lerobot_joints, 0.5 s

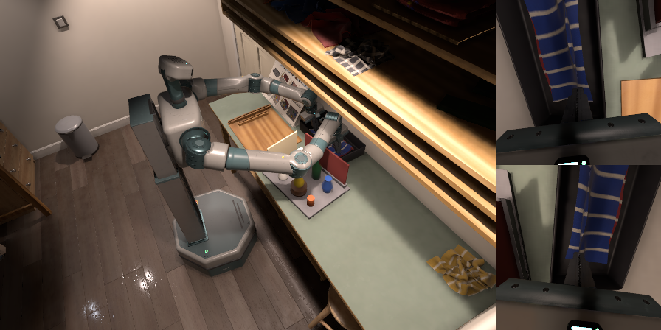R joints 74 22 -75 66 65 -80 -57, 802 -161 43, 23 4 -97, 96 16 23, 2. L joints 75 11 -79 68 61 -85 -26, 768 45 43, 23 4 -97, -96 -15 -23, 2. Torso joints 650. Base. Camera 111 -1181 1318, 11 65 -75, 95 -29 -11
{"right_j1.pos": 73.6, "right_j2.pos": 22.0, "right_j3.pos": -74.9, "right_j4.pos": 66.1, "right_j5.pos": 64.9, "right_j6.pos": -80.1, "right_j7.pos": -57.1, "right_grip.pos": 2, "left_j1.pos": 74.7, "left_j2.pos": 11.4, "left_j3.pos": -78.9, "left_j4.pos": 67.8, "left_j5.pos": 60.8, "left_j6.pos": -85.4, "left_j7.pos": -25.9, "left_grip.pos": 2, "t1.pos": 650.2, "forward.pos": 0.0, "left.pos": 0.0, "turn_left.pos": 0.0}

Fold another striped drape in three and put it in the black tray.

{"right_j1.pos": 73.5, "right_j2.pos": 22.0, "right_j3.pos": -75.0, "right_j4.pos": 66.0, "right_j5.pos": 65.2, "right_j6.pos": -80.5, "right_j7.pos": -57.2, "right_grip.pos": 2, "left_j1.pos": 74.4, "left_j2.pos": 11.5, "left_j3.pos": -78.8, "left_j4.pos": 68.1, "left_j5.pos": 60.9, "left_j6.pos": -85.5, "left_j7.pos": -25.8, "left_grip.pos": 3, "t1.pos": 650.2, "forward.pos": 0.0, "left.pos": -0.1, "turn_left.pos": 0.0}
